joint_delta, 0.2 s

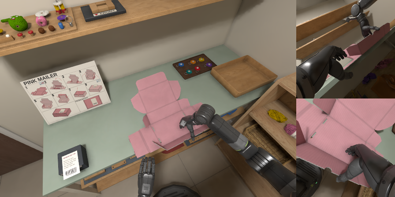R joints 31 23 -33 99 34 -96 30, 436 -143 857, -38 4 -92, 92 14 -37, 94, tips 15 -9 123, 21 100 125, 4 99 125, -12 102 121, -28 100 105. L joints -31 8 -10 107 -27 24 22, 332 105 839, 81 -29 -51, -43 28 -86, 60, tips 15 -9 125, 21 -84 125, 4 -84 125, -12 -85 122, -28 -87 109. Torso joints 353. Base. Camera 169 130 1640, 58 -13 -80, -28 -96 -4

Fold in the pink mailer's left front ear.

R499501500501500501500484t500510502i500499500m500505500r500500500l500501499 L500500500501500499500501t500500500i500501500m500500500r500500500l500500500 B500500500
